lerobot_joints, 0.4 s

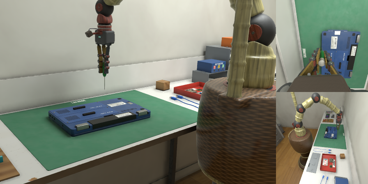R joints -22 24 28 77 0 49 111, 630 243 184, 1 0 -100, -100 -2 -1, 13. Torso joints 260. Base. Camera -498 965 448, 74 -61 -27, -63 -78 2
{"j1.pos": -22.0, "j2.pos": 24.0, "j3.pos": 28.3, "j4.pos": 77.4, "j5.pos": -0.1, "j6.pos": 49.5, "j7.pos": 111.1, "grip.pos": 10, "t1.pos": 260.5, "forward.pos": 0.0, "left.pos": 0.0, "turn_left.pos": 0.0}

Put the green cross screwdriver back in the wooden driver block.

{"j1.pos": -11.2, "j2.pos": 21.9, "j3.pos": 28.2, "j4.pos": 79.0, "j5.pos": 0.2, "j6.pos": 50.7, "j7.pos": 74.6, "grip.pos": 1, "t1.pos": 260.4, "forward.pos": 0.2, "left.pos": 0.1, "turn_left.pos": 0.0}
